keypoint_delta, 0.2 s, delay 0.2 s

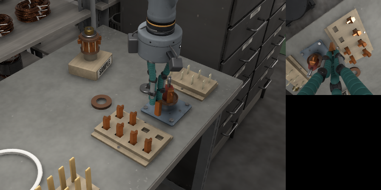R 55 587 727, 0 100 0, -42 0 -91, 6. Camera 689, 3 62 78, 100 -4 0

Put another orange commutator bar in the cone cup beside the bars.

R503500512481499493520499505
